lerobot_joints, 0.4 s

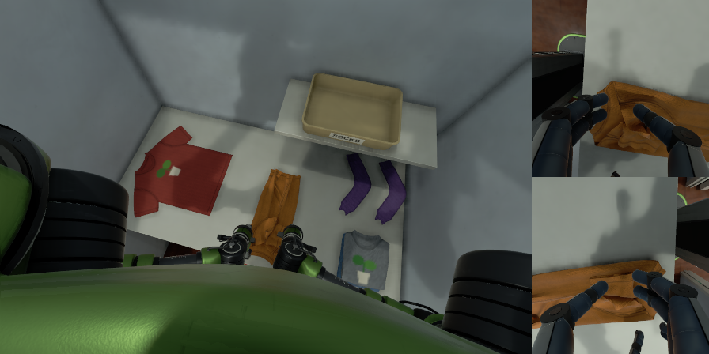R joints -71 -29 112 -42 -75 -90, 222 -40 82, 4 6 -100, -99 17 -3, 32, tips 0 -25 146, 12 24 147, -12 24 147. L joints -71 -39 113 -43 -64 -90, 193 100 62, 2 -7 -100, 100 3 2, 33, tips 0 26 145, 12 -24 146, -12 -25 146. Torso joints 765. Base. Camera 88 11 967, 39 7 -92, 19 -98 0
{"right_j1.pos": -70.6, "right_j2.pos": -28.6, "right_j3.pos": 111.9, "right_j4.pos": -41.9, "right_j5.pos": -75.5, "right_j6.pos": -90.3, "right_grip.pos": 25, "right_thumb_x.pos": 0.0, "right_thumb_y.pos": -25.0, "right_thumb_z.pos": 145.7, "right_index_x.pos": 11.5, "right_index_y.pos": 24.0, "right_index_z.pos": 146.9, "right_middle_x.pos": -11.5, "right_middle_y.pos": 24.2, "right_middle_z.pos": 146.8, "left_j1.pos": -70.8, "left_j2.pos": -38.9, "left_j3.pos": 113.4, "left_j4.pos": -42.9, "left_j5.pos": -63.9, "left_j6.pos": -90.1, "left_grip.pos": 26, "left_thumb_x.pos": 0.0, "left_thumb_y.pos": 25.5, "left_thumb_z.pos": 145.2, "left_index_x.pos": 11.5, "left_index_y.pos": -24.3, "left_index_z.pos": 146.5, "left_middle_x.pos": -11.5, "left_middle_y.pos": -24.6, "left_middle_z.pos": 146.1, "t1.pos": 765.1, "forward.pos": 0.0, "left.pos": 0.0, "turn_left.pos": 0.0}

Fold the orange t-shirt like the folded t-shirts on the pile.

{"right_j1.pos": -85.6, "right_j2.pos": -25.9, "right_j3.pos": 104.9, "right_j4.pos": -43.2, "right_j5.pos": -81.6, "right_j6.pos": -78.1, "right_grip.pos": 26, "right_thumb_x.pos": 0.0, "right_thumb_y.pos": -25.4, "right_thumb_z.pos": 145.8, "right_index_x.pos": 11.5, "right_index_y.pos": 24.5, "right_index_z.pos": 147.1, "right_middle_x.pos": -11.5, "right_middle_y.pos": 24.7, "right_middle_z.pos": 147.0, "left_j1.pos": -73.3, "left_j2.pos": -37.3, "left_j3.pos": 108.7, "left_j4.pos": -45.5, "left_j5.pos": -62.5, "left_j6.pos": -87.1, "left_grip.pos": 26, "left_thumb_x.pos": 0.0, "left_thumb_y.pos": 25.8, "left_thumb_z.pos": 145.3, "left_index_x.pos": 11.5, "left_index_y.pos": -23.9, "left_index_z.pos": 146.6, "left_middle_x.pos": -11.5, "left_middle_y.pos": -24.9, "left_middle_z.pos": 146.2, "t1.pos": 765.1, "forward.pos": -0.1, "left.pos": 0.0, "turn_left.pos": 0.0}
